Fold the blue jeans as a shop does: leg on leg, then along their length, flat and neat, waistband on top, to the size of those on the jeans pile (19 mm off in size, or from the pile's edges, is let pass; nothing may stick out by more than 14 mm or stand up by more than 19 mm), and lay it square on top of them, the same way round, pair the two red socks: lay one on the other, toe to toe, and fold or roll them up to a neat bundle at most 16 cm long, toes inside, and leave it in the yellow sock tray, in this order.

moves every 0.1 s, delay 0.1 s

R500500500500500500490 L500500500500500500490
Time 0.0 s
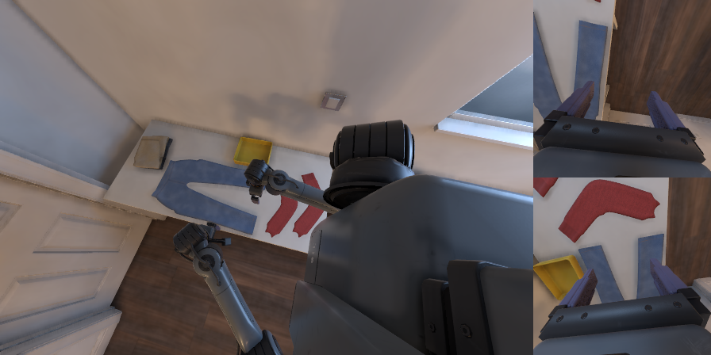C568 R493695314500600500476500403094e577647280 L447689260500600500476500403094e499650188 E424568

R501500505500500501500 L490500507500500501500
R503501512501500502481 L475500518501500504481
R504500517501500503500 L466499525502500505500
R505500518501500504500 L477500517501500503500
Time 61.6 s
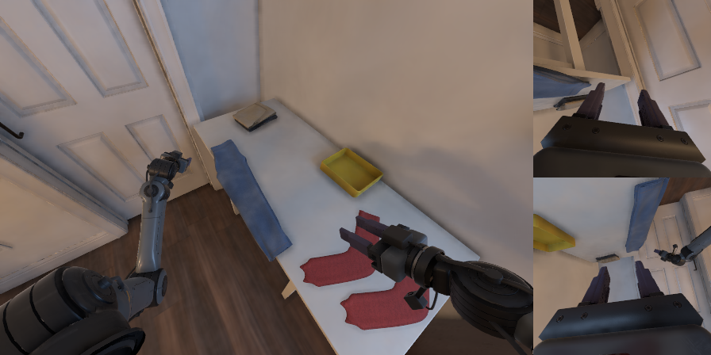C553 R552605296456557569416500446046e614574180 L405647396486553584413453515060e412653267 E540552

L526494486513527525500e463488468
L532498481512528523500e463484468
L535501475512528522500e464481470
L538504469511528520500e466479472
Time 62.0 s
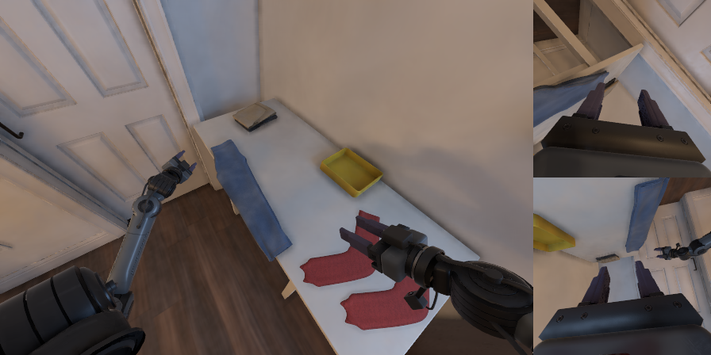C553 R552605296456557569416500446046e614574180 L416645390507533594449420531060e395648253 E540552

L539507463510528517500e468477475
L538508459510528514500e470475477
L536509456509526512500e473474480
L533509454508524510500e475474483
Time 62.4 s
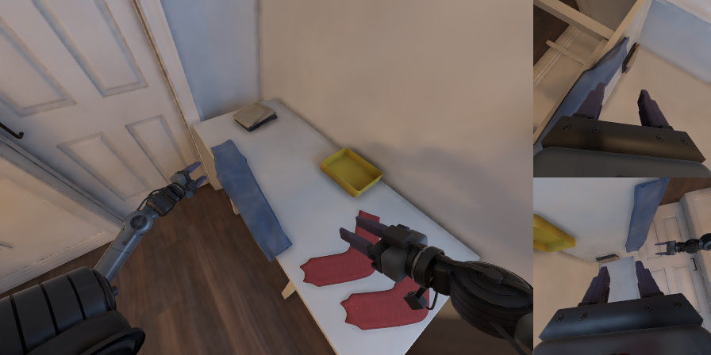C553 R552605296456557569416500446046e614574180 L433647374539524589487406531060e381637241 E540552

L529508453507523507500e478474485
L525506454506522505500e481475487
L521505456505519503500e483477490
L517504460505516502500e486479492
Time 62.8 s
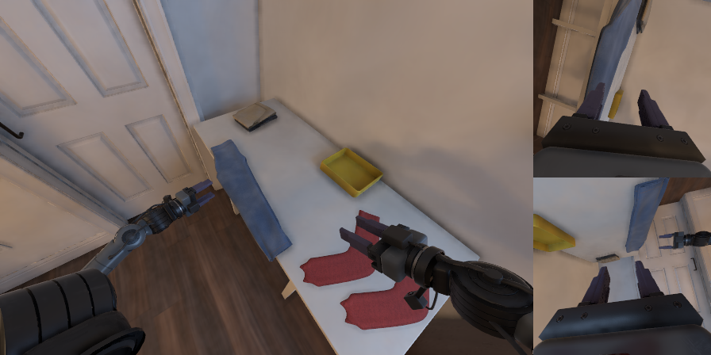C553 R552605296456557569416500446046e614574180 L447651353565521573509403520060e371626234 E540552

L514503464504514501500e489482494
L511502470503512500500e490484496
L507500476502509500500
L505500483501506500500
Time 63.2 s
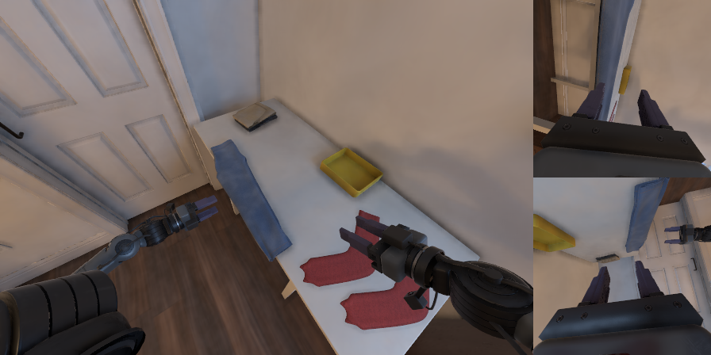C553 R552605296456557569416500446046e614574180 L453652337579518558514402512060e366617230 E540552

L503500490501504500500
L502500496
L500500499
hold
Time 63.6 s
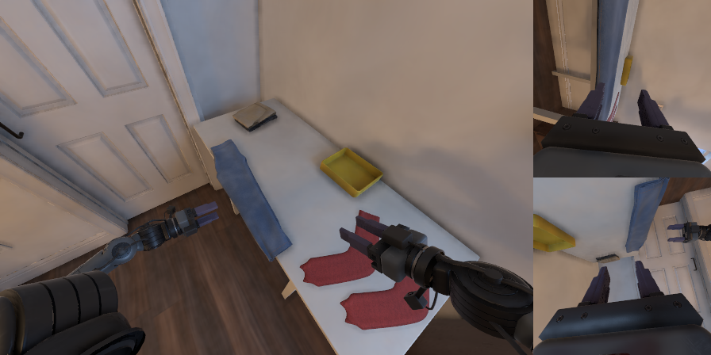C553 R552605296456557569416500446046e614574180 L455652331583517553515402509060e364615229 E540552

hold
L512506484500500499500e515513482
L524512468e530524464
L530513463e528518465
L528512466500500499500
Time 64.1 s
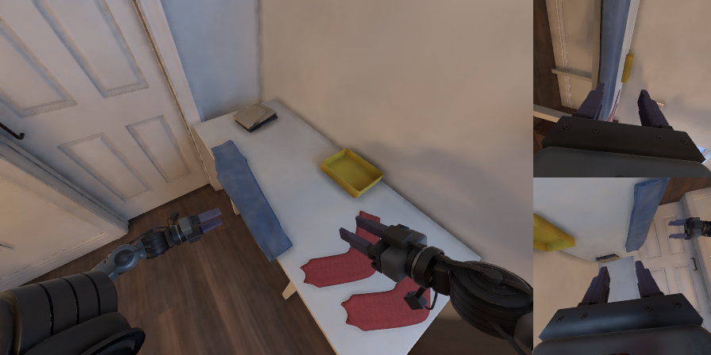C553 R551605296456557569416500446046e614574180 L460655324583517553514401509060e371620221 E540552

L525511470501500499500
L524511472
L525510472
L524510474500501499500
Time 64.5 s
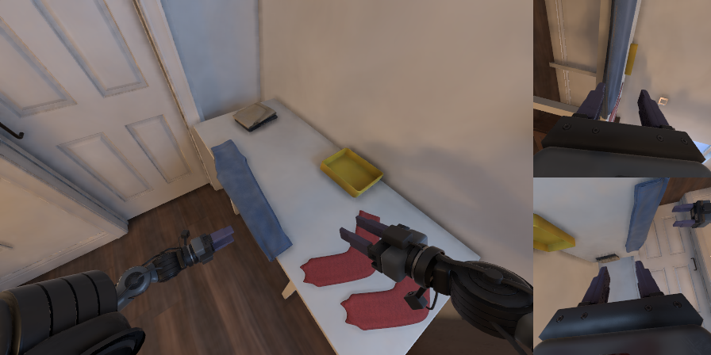C553 R551605296456557569416500446046e614574180 L472660310583515554513401508060e379623211 E540552

L523509477
L521508480501500499500
L521507482
L521507483
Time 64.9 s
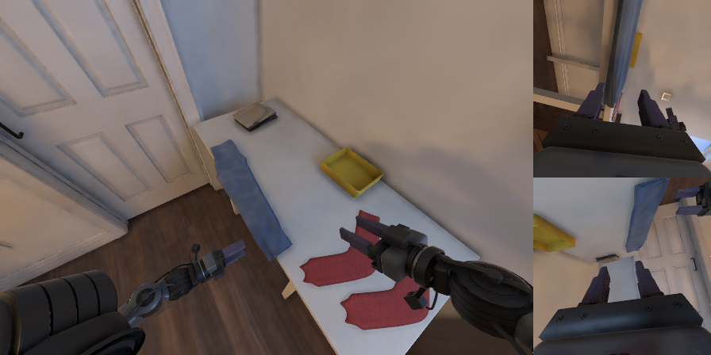C553 R552605296456557569416500446046e614574180 L482664300583514553512401507060e385624205 E540552

L520506486
L519505488
L519505490
L517505492e507505500
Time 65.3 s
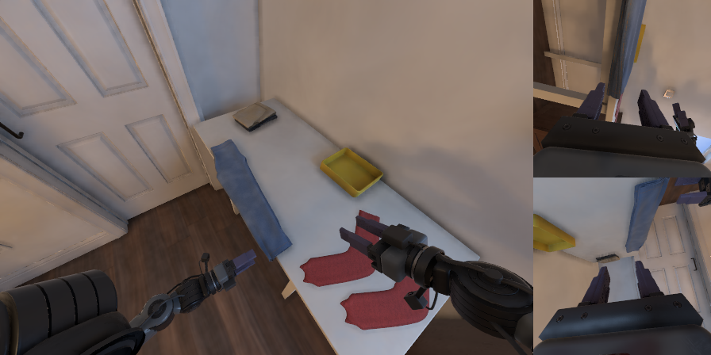C553 R552605296456557569416500446046e614574180 L491667293583514553511401507060e390626201 E540552

L510503495
hold
L500500500
hold
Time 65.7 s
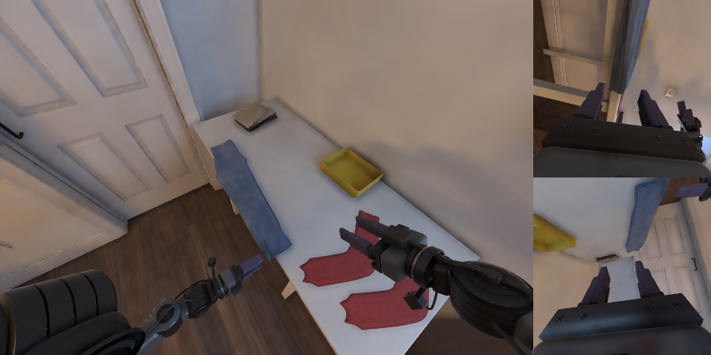C553 R552605296456557569416500446046e614574180 L496668291583514553511401507060e392627201 E540552

hold
hold
L504503504501500498500
L510507508502500497500
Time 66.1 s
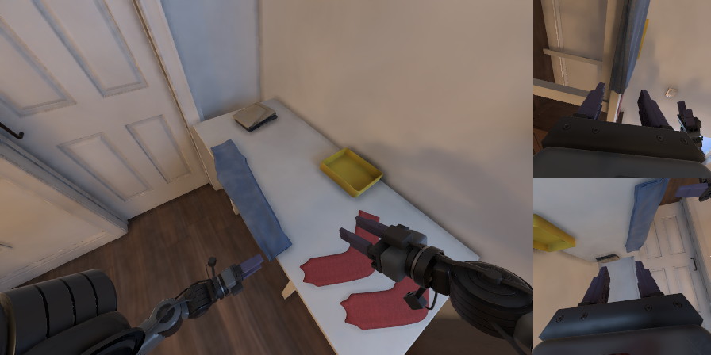C553 R552605296456557569416500446046e614574180 L496668291584513553511401507060e392627201 E540552

L516505511502500497500
L518502512501500498500
L516501510501500498500
L512501507501500498500
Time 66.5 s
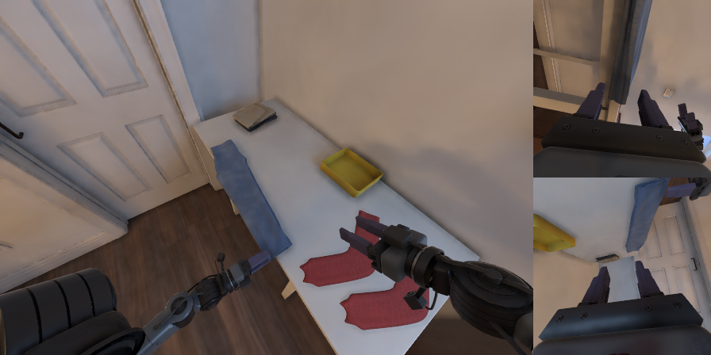C553 R552605296456557569416500446046e614574180 L503670296584508554507400505060e397634206 E540552

L506497504
L501494501
L499492499
L498490498
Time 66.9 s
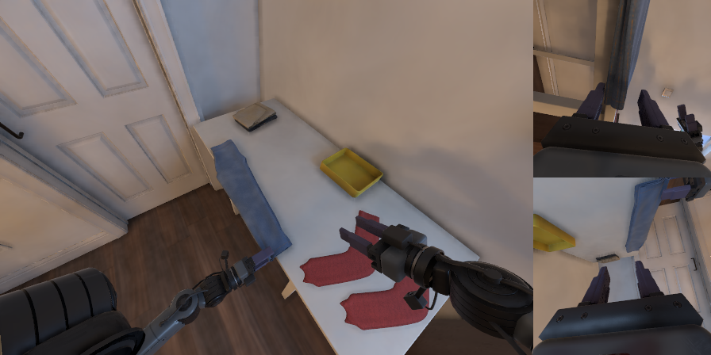C553 R552605296456557569416500446046e614574180 L505669297584507554506400504060e399637208 E540552

L498488499499500501500
L498488499498500503500
L498487499498500503500
L498488499499500503500
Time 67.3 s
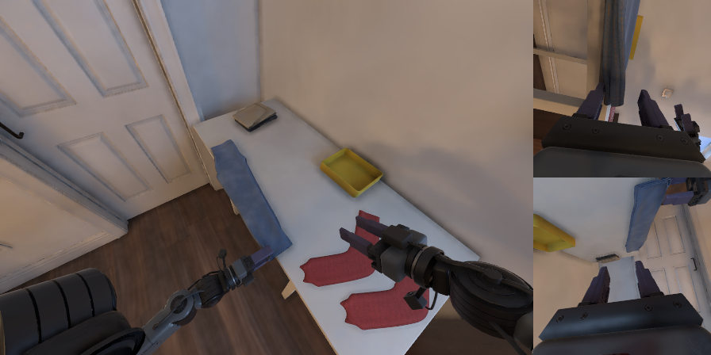C553 R552605296456557569416500446046e614574180 L505663297584510553508401506060e397635206 E540552

L501489501498500504500
L504491502497500504500
L505495503498500503500
L506498504
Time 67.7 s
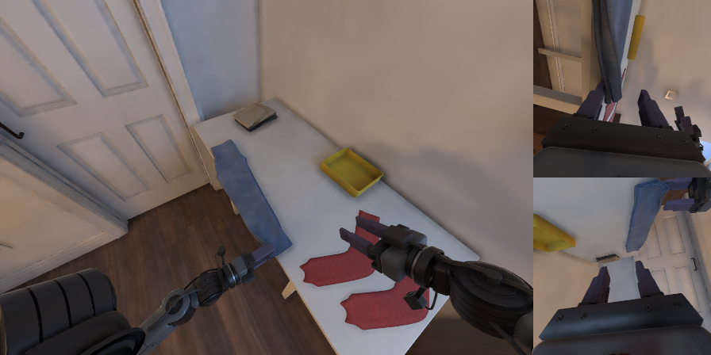C553 R552605296456557569416500446046e614574180 L505659297583517553514401509060e397634205 E540552

L507499505
L508500505
L510500506499500501500e511509503
L512501507
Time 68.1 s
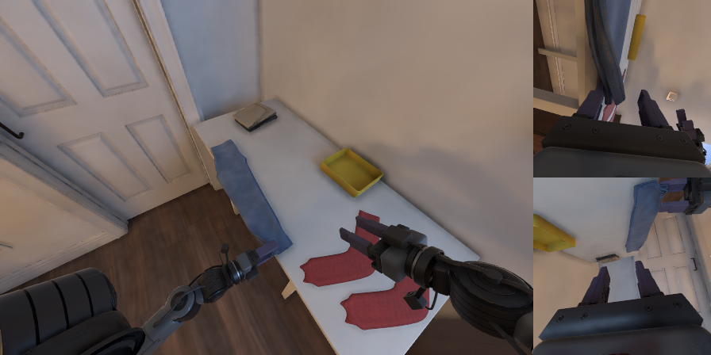C553 R552605296456557569416500446046e614574180 L509659299583518553515402510060e399636207 E540552

L513501508
L512501508
L507500505
hold
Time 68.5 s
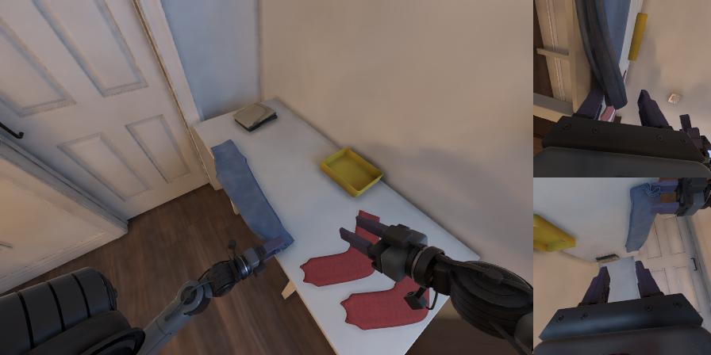C553 R552605296456557569416500446046e614574180 L514659303583519553515402510060e405641210 E540552

hold
hold
hold
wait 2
L491500494
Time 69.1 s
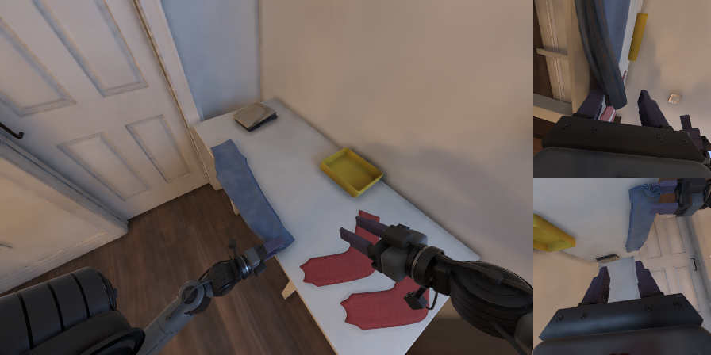C553 R552605296456557569416500446046e614574180 L514659303583519553515402510060e405641210 E540552

L482500489501500499500
L480500488
L484500490501500499500
L489500493501500498500
